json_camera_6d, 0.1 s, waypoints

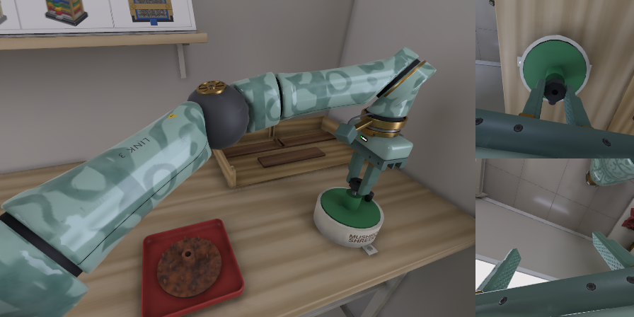R 524 350 -198, 0 84 54, -80 -32 50, 110. L 250 51 469, 0 84 54, -21 -53 82, 29. Base. Head 37 33. Camera 1295, 0 -84 -54
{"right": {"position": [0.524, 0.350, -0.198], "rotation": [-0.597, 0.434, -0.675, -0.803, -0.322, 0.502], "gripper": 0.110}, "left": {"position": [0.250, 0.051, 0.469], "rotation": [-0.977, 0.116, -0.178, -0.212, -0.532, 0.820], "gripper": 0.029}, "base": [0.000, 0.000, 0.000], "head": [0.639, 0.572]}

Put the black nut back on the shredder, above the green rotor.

{"right": {"position": [0.525, 0.350, -0.198], "rotation": [-0.597, 0.434, -0.675, -0.803, -0.322, 0.502], "gripper": 0.110}, "left": {"position": [0.250, 0.051, 0.469], "rotation": [-0.979, 0.117, -0.166, -0.203, -0.533, 0.821], "gripper": 0.000}, "base": [0.000, 0.001, -0.001], "head": [0.639, 0.572]}
